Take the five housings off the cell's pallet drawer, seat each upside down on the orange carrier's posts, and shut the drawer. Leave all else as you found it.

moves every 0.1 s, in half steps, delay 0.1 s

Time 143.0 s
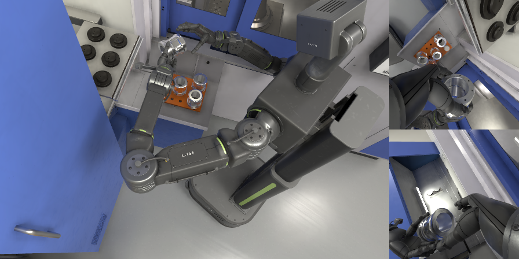C565 R516706432420507440444455569081t513490603i517590604m503589606r489590603l476587586e631747437 L499706418519486597503401485066t512499605i518418605m503423605r489425602l477425592e487680299

R472498473
R465498468
R464500470
R472500475
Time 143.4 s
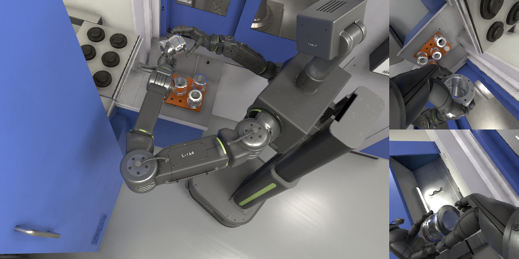C565 R511706427420505440445455570081t513490603i517590604m503589606r489590603l476587586e625749431 L499706418519486597503401485066t512499605i518418605m503423605r489425602l477425592e487680299

R482500485
R493498491
hold
hold
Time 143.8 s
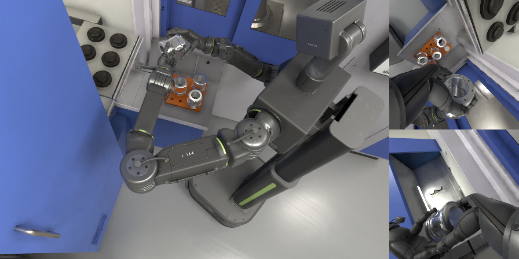C565 R507706425420505440445455570081t513490603i517590604m503589606r489590603l476587586e620750428 L499706418519486597503401485066t512499605i518418605m503423605r489425602l477425592e487680299

Ri501499501
Lt505454491i498532498
Rt500507501m500498499r500497500l500497501
Rt500513501m500492499r500492500l500493504
Rt500515501m500489500r500489499l500490505
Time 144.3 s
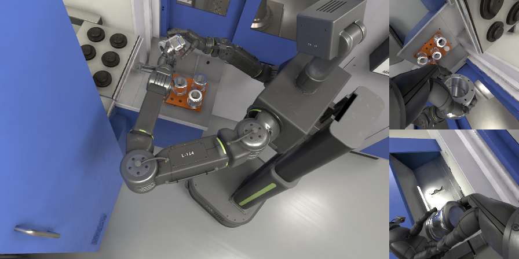C565 R507706425420505440445455570081t513494604i518590604m503588605r489588603l477585588e620750427 L499706418519486597503401485066t513499605i518418605m503423605r489426602l477425592e487680299

Rm500487500r500490499l500489503
Rt500497500i500499500m500487500r500489500l500490502
Rt499503500i499494502m500499500r500498500l500498500
Rt500523499i499485504m500499500l500506499
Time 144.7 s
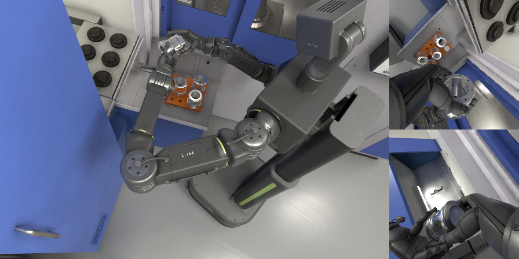C565 R507706425420505440445455570070t513500604i518590604m503575605r489574602l477571592e620750427 L499706418519486597503401485066t514499605i517418605m503423605r489426602l477425592e487680299

Rt502543492i499477504m501495500
Rt504552484i499470503m501489499
Rt504549484m500488499
Ri500471502m500488498
Lt502454491
Ri500473502
hold
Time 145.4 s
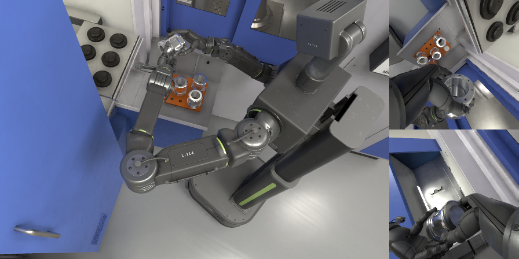C565 R507706425420505440445455570061t513506604i518583605m503575605r489577602l477578591e620750427 L499706418519486597503401485066t513499605i517418605m503423605r489426602l477425592e487680299

Lt501465496i499525500m502513499r500504500l500499500
Lt500488500i499508501m501505500r500501500
Lt500501500i500499500m500499500r500499500
Li500499500r500499500l500499500
Lt501501500i500499500m500499500r500498500l500498499
Lt501501500i500499500m500499500r500498500l500498499
Lt501505500i499498501m500494500r500493500l500494497
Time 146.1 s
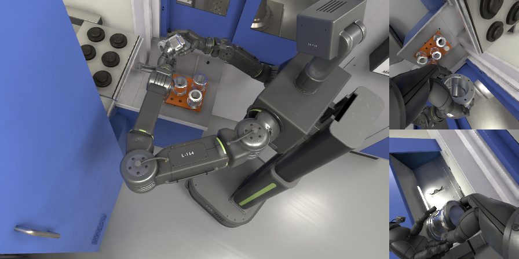C565 R507706425420505440445455570061t513506604i518583605m503575605r489577602l477578591e620750427 L499706418519486597503401485072t513502604i518415604m503420605r489424602l478424591e487680299

Lt500512498i499491498m500487499r500484499l499486493
L504500501t500512496i499489495m501484496r500484497l499484491
Li499491495m501491497l498487492
Rt507548484i499476502
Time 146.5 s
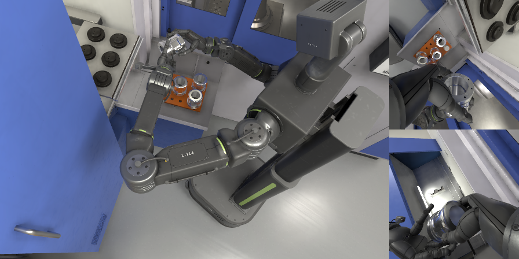C565 R507706425420505440445455570061t510506604i519583605m503575605r489577602l477578591e620750427 L499706418519486597503401485081t513513602i517404601m503406603r489408601l478413586e487680299

Li500501500m500501500l499495496
R504496501 L503498496t499500500i500505502l499497498
R511496506 L502500490l499497498
R522498516 L501502482500500502500
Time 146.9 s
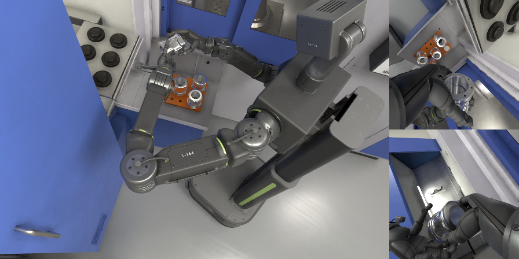C565 R507706425420505440445455570061t510506604i519583605m503575605r489577602l477578591e620750427 L499706418519486597503401485081t513515601i517404600m503405603r489406599l477409583e487680299

R530508529505500495500t509548484i498476502m500487499 L497508471497504508500l500499499
R532526542512498486500 L493514467493510517500
R518554550523498471500 L488522476485518532500l500501500
R499580555533498459500 L485528490479524543500
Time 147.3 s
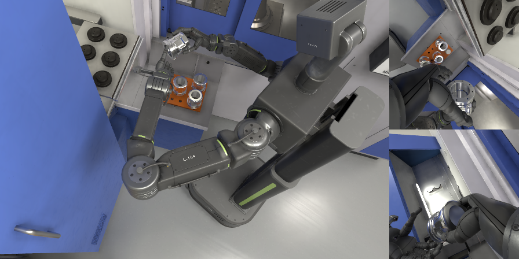C565 R511709430421512440442455568061t512506604i518583605m502575605r489577602l477578591e625749433 L497708413523490597509401487081t512515601i517406601m503405603r489406599l476407582e488680295

R483598556541498448500 L484532501473528552500
R477608557545498444500 L485534508472532558500
R473610554548498443500e485474540 L487534508472532560500e485482542
R473612552548498443500e458460548 L489532508472532560500
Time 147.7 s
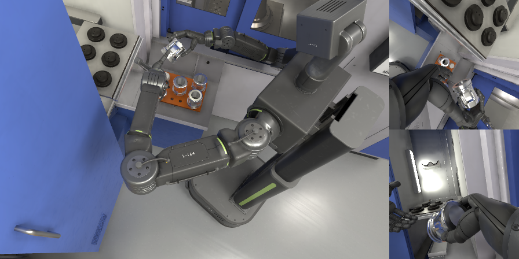C565 R508729440431550447428460556061t513506604i517583605m502575605r489577602l477578591e627742446 L495715413539514591539408498081t512515601i517406601m503405603r489406599l476408582e487679298

R472610550548498441500 L489532508470532560500
R471612552548500441500 L488534510470532560500
R469612552548500443500 L488534512470532560500
R468614550548498443500 L488536510470532560500
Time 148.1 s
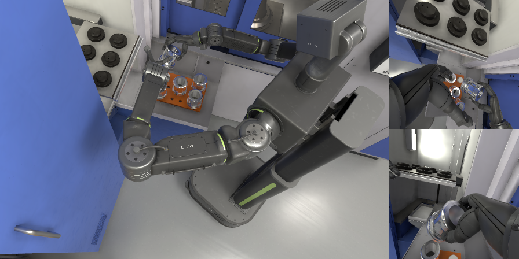C565 R503751450456583466415474546061t513506604i517583605m502575605r489577602l477578591e618735453 L492722414545545577570428501081t512515601i517406601m503405603r489406599l476408582e485676306

R468612548548498443500 L490534511472532562500
R469612544545498446500 L490534511472532562500e493482558
R476602535537500455500 L492536511472532560500
R484590524527500468500t505548484i499477503m501488499 L492536511472532560500
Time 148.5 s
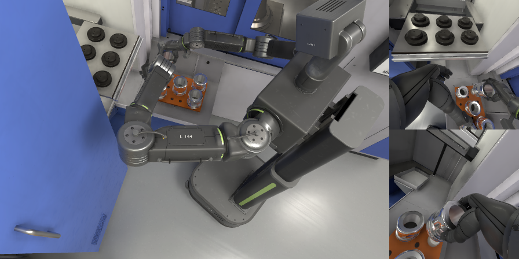C565 R498773459488599490408493540061t514506604i517584605m502575605r489577602l477578591e603731453 L490730416537573558591459495081t512515601i517406601m503405603r489406599l476408582e483674315

R492564513517500480500 L494536509472530558500
R497538504 L496532510473528556500
R498516498 L499526508479522545500
L501518506485516532500
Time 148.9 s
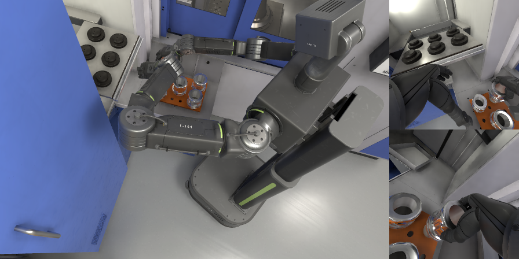C565 R497784463501600500408501539062t514507604i517587604m503575605r489577602l477578591e594729448 L487737417516591539598491481081t512515601i517406601m503405603r489406599l476408582e483672325

Rt503547484i500473503 L502510502491510517500
L502504500497504508500
L502500498
hold
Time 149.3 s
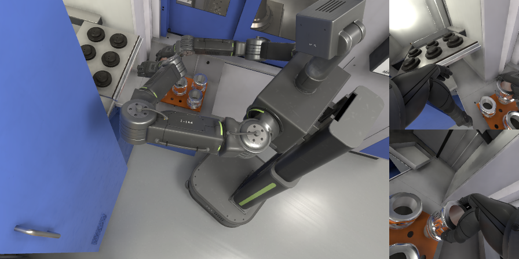C565 R497785462500600500408500539061t513507604i518585605m503575605r489577602l477578591e593730448 L487739418508594533597500476081t512515601i517406601m503405603r489406599l476408582e483672330

hold
hold
hold
R502492498
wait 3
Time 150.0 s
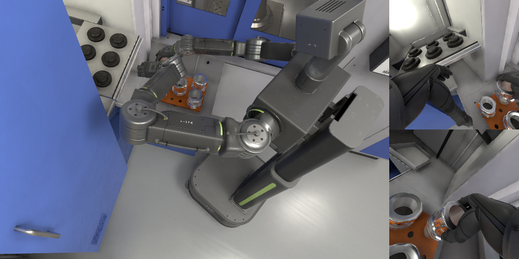C565 R497785462500600500408500539061t513507604i518585605m503576605r489577602l477578591e593730448 L487739418508594533597500476081t512515601i517406601m503405603r489406599l476408582e483672330

hold
R502504500
R504514503
R506534503
R508550503
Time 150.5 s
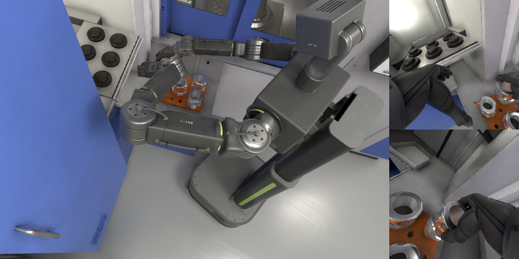C565 R497786463500600500408500539061t513507604i518585605m503576605r489577602l477578591e593730447 L487739418508594533597500476081t512515601i517406601m503405603r489406599l476408582e483672330

R506558501
R504556499i499476503
R504548499
R502538498
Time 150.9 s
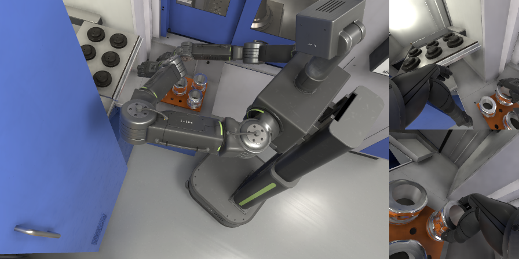C565 R497797463500600500408500539062t513507604i518586605m503576605r489577602l477578591e591731444 L487739418508594533597500476081t512515601i517406601m503405603r489406599l476408582e483672330

R502526498
R502516498
R504506499
hold
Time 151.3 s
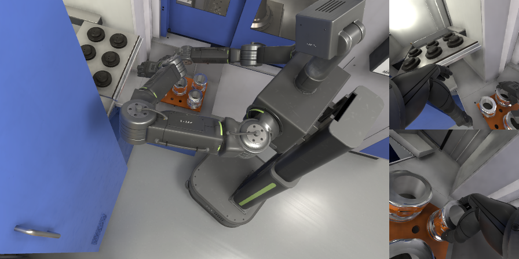C565 R497802463500600500408500539062t513507604i518586605m503576606r489577602l477578591e588731441 L487739418508594533597500476081t512515601i517406601m503405603r489406599l476408582e483672330

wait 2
Rt503526497i500488503m500493500
Rt500501500i500499500m500499500
Rt500499500i500501500m500501500r500501500l500501500
Rt500499500m500502500r500502500l500502499
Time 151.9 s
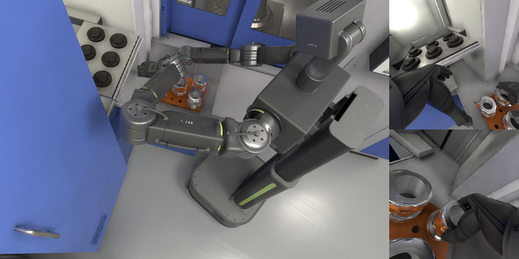C565 R497802463500600500408500539064t512505604i518588604m503576606r489577602l477578591e588731441 L487739418508594533597500476081t512515601i517406601m503405603r489406599l476408582e483672330

Rt500499500i500501500m500502500r500503500l500503499
R502498498t500499500i500501500m500503500r500504500l500504498
Rt501491499m500508500r500508500l500507497
Rt501483498i500499501m500511500r500511500l500507497
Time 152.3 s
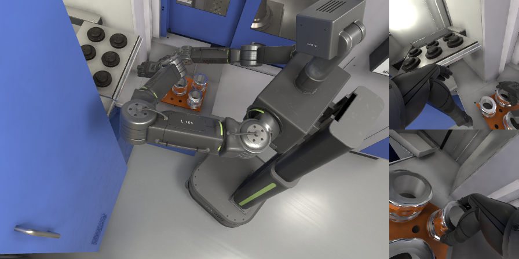C565 R497802463500600500408500539071t512502604i518592603m503580606r489581602l477580590e588731441 L487739418508594533597500476081t512515601i517406601m503405603r489406599l476408582e483672330

Rt501486498i500497501r500508500
Rt500494499i500496501l499504498
Ri500496501
hold
Rt500501501
Ri501499501
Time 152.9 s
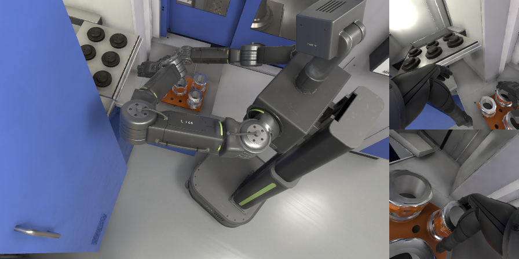C565 R497802463500600500408500539081t513489603i517588604m503590606r489590602l476588586e588731441 L487739418508594533597500476081t512515601i517406601m503405603r489406599l476408582e483672330

hold
Ri501498500
Ri500496501
Ri500496501
Ri500497501
Ri500496501
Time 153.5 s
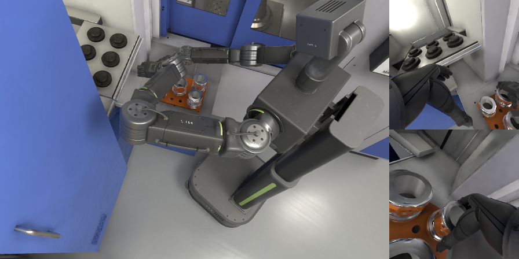C565 R497802463500600500408500539081t513489603i518587604m503590606r489590602l476588586e588731441 L487739418508594533597500476081t512515601i517406601m503405603r489406599l476408582e483672330

Ri500495501
Ri500494502
Ri500494502
Ri500493502
hold
Ri500493501
Ri500493501
hold
Ri500493502
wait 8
Ri499493501
hold
hold
Ri500494501
hold
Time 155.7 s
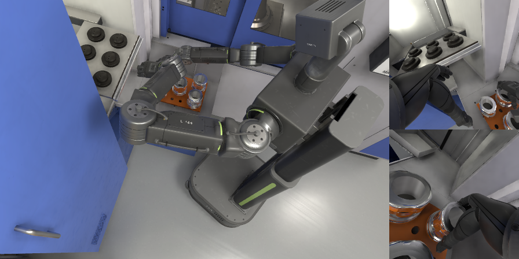C565 R497802463500600500408500539081t513489603i518581606m503590606r489590602l476588586e588731441 L487739418508594533597500476081t512515601i517406601m503405603r489406599l476408582e483672330

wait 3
Ri501494501
hold
hold
Ri500494502
hold
R506494499i500494501 L500498500
R507482497 L496498501
R509460497e521498522 L488498502
R513432496501500504500e537498536 L479498505
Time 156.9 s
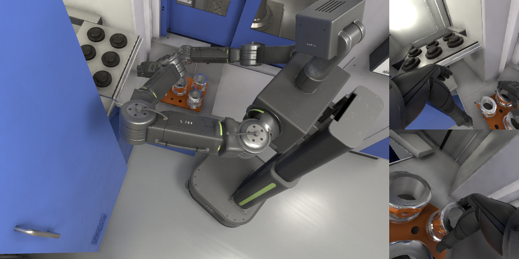C565 R497801463501600500408501539081t513489603i518580606m503590606r489590602l476588586e588731441 L486739418508594533597500476081t512515601i517406601m503405603r489406599l476408582e483672330

R525410494503500509500 L470498507
R549398487506498515500 L466498509
R563398484509498520500i500505500 L456498511
R570410483509500522500i500511498 L443498515
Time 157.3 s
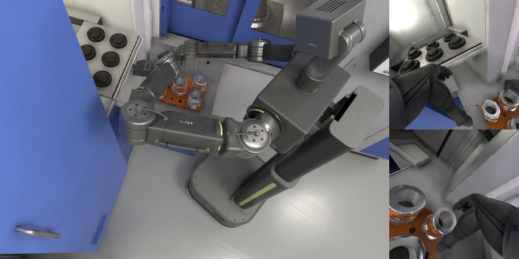C565 R501787462496600502408496539081t513490603i518576607m503590606r489590602l476588586e599732448 L481739419509594533597500476081t512515601i517406601m503405603r489406599l476408582e483672329

R557432487507500517500i500511498 L426498519
R533462493504500511500 L412500520m501492498r500498500e501498516
R512484498 L405500521m501491498
L402500521m501489497r501498500
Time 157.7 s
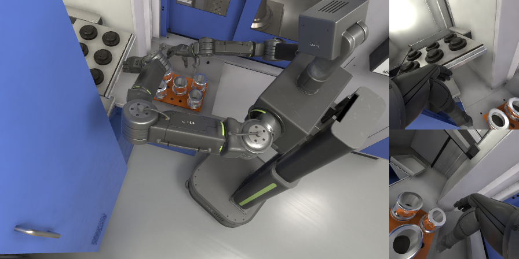C565 R511774460485599507409483539081t513490603i518587605m503590606r489590602l476588586e614734453 L471739422509594533597500476081t512515601i517406601m503412604r489407600l476408582e483672331

Ri500501500 L403498521m501489497r501498499
L405498521m501489496r500499500
L409496522m501489496r500501500
L416496521m501489496
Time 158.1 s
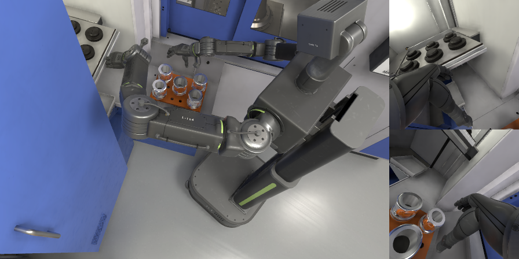C565 R511774460484598507409483539081t513489603i518589604m503590606r489590602l476588586e615734453 L454739426509594533597499476081t512515601i517406601m503409604r490404599l476408582e484673335

L426496517m501489496r500501500
R502498498 L442496511m501489496
R502498498 L458496508m501489496
L473496504
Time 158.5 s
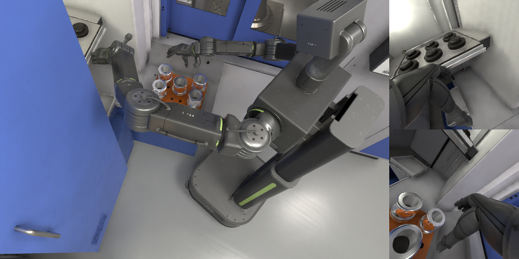C565 R511774460484599507409483539081t513489603i518589604m503590606r489590602l476588586e615734453 L440739430509594533597499476081t512515601i517406601m503406603r490405600l476408582e485675341

L485498504
L489500502
hold
Lm501486495
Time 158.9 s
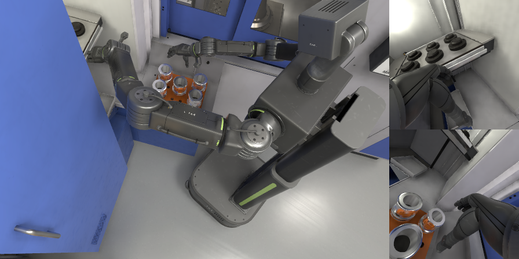C565 R512773459484598507409483539081t513489603i518589604m503590606r489590602l476588586e615734453 L438738430508594533597500476081t512515601i517406601m503409604r490405600l476408582e485676343

Lm501485494
Lm501484494
Lm501483494
Lm502482493
R496504499 Lm502481493
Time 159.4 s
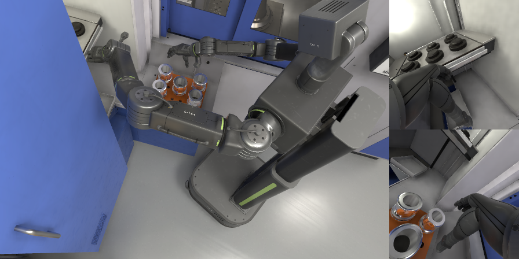C565 R511774460484598507409483539081t513489603i518589604m503590606r489590602l476588586e615734453 L437738430507594533597501477081t512515601i517406601m503410604r490405600l476408582e485676343

Lm502480492
R496504499
Lm502479491
Lm502478491
hold
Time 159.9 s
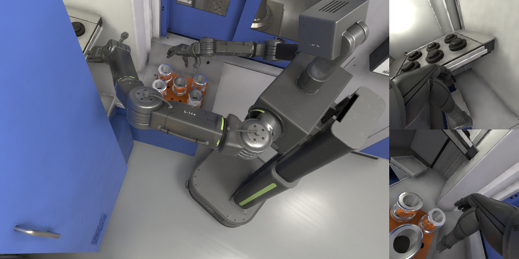C565 R511774460484598507409483539081t513489603i518589604m503590606r489590602l476588586e614735453 L437739430507594533597501477081t512515601i517406601m503409604r490405600l476408582e485676343

Lm502477490
L503498496
L517494493m502477489
L547486487m502478489
L583474477
L612468469m501491495e494460450
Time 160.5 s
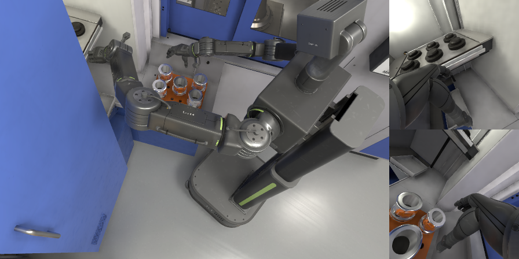C565 R510775460484599507409483539081t513489603i518589604m503590606r489590602l476588586e614735453 L440738430508594533597500476081t512515601i517406601m504395599r490405600l476408582e485675341

L627468466m499512506
L616472470m498517509
L591480478m499516508
L559488487
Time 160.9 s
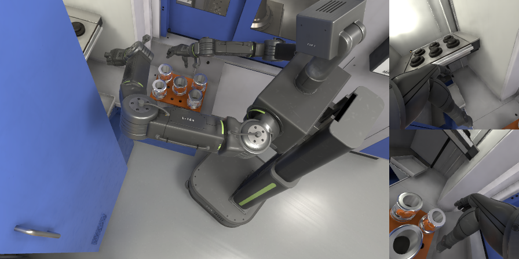C565 R511774459484599507409483539081t513489603i518589604m503590606r489590602l476588586e614735453 L459733424507594534597501476081t512515601i517406601m504397599r490405600l476408582e484669332

Lm500504501
L513496496
hold
hold
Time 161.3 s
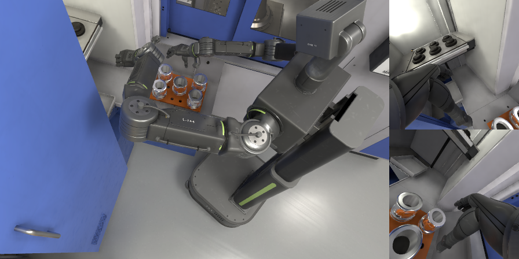C565 R511774460484599507409483539081t513489603i518589604m503590606r489590602l476588586e614735453 L466731423508594533597500476081t512515601i517406601m504405603r490405600l476408582e484667330

hold
hold
hold
hold
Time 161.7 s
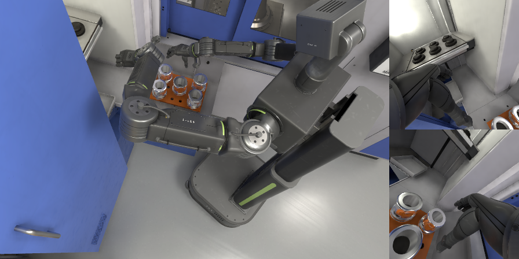C565 R511774460484599507409483539081t513489603i518589604m503590606r489590602l476588586e614735453 L467731423508594533597500476081t512515601i517406601m504406603r490405600l476408582e484667330

hold
hold
hold
hold
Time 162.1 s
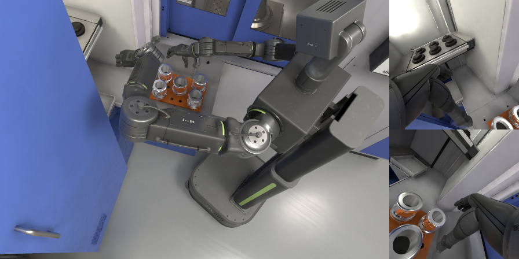C565 R511774460484599507409483539081t513489603i518589604m503590606r489590602l476588586e614735453 L467731423508594533597500476081t512515601i517406601m504406603r490405600l476408582e484667330

done
